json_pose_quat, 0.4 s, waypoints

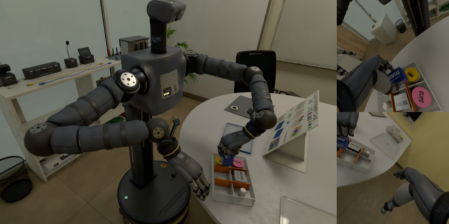R 440 -281 175, 0 0 -100, 97 26 0, 96, tips 15 -12 123, 21 106 124, 4 106 125, -13 107 122, -28 104 102. L 457 -4 121, 0 0 -100, 79 61 0, 25, tips 15 -19 124, 15 -73 126, 6 -45 63, -10 -43 56, -22 -42 51. Base. Camera 653 -647 705, -55 66 -52, 76 65 2
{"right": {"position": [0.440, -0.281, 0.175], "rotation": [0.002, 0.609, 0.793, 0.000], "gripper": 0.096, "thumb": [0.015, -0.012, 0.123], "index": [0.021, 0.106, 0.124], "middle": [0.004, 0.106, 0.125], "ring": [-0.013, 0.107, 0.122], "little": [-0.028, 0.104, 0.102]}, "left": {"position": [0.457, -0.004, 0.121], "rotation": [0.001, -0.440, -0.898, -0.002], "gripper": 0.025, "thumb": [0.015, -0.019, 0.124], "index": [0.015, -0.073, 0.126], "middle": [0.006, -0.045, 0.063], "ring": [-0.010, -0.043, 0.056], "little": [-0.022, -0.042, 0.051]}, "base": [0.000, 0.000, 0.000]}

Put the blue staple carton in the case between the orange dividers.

{"right": {"rotation": [0.001, 0.611, 0.791, 0.000]}, "left": {"position": [0.467, -0.041, 0.098], "rotation": [-0.001, -0.496, -0.868, -0.001], "gripper": 0.009, "thumb": [0.016, -0.032, 0.122], "index": [0.016, -0.061, 0.124], "little": [-0.021, -0.041, 0.052]}, "base": [0.000, 0.000, -0.001]}
